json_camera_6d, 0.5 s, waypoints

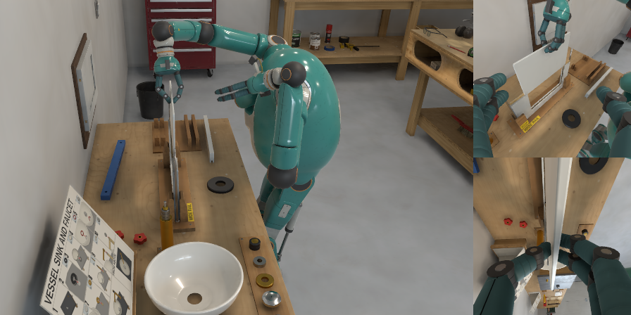R -230 -205 1644, 11 99 11, 97 -13 19, 0, tips 0 -7 145, 12 10 146, -12 9 147. L -9 -214 1468, -72 8 69, 62 -38 69, 110, tips 0 64 146, 12 -63 147, -12 -63 147. Base. Camera 1069, 3 -86 -51
{"right": {"position": [-0.230, -0.205, 1.644], "rotation": [-0.201, -0.090, 0.975, 0.973, -0.131, 0.189], "gripper": 0.000, "thumb": [0.000, -0.007, 0.145], "index": [0.012, 0.010, 0.146], "middle": [-0.012, 0.009, 0.147]}, "left": {"position": [-0.009, -0.214, 1.468], "rotation": [-0.316, -0.923, -0.221, 0.623, -0.378, 0.685], "gripper": 0.110, "thumb": [0.000, 0.064, 0.146], "index": [0.012, -0.063, 0.147], "middle": [-0.012, -0.063, 0.147]}, "base": [0.000, 0.000, 0.000]}

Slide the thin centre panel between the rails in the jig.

{"right": {"position": [-0.239, -0.112, 1.709], "rotation": [-0.191, -0.036, 0.981, 0.972, -0.143, 0.185], "gripper": 0.000, "thumb": [0.000, 0.019, 0.128], "index": [0.012, -0.010, 0.136], "middle": [-0.012, -0.012, 0.136]}, "left": {"position": [-0.009, -0.214, 1.467], "rotation": [-0.316, -0.923, -0.221, 0.622, -0.378, 0.686], "gripper": 0.110, "thumb": [0.000, 0.064, 0.146], "index": [0.012, -0.063, 0.147], "middle": [-0.012, -0.062, 0.147]}, "base": [0.000, 0.000, 0.000]}
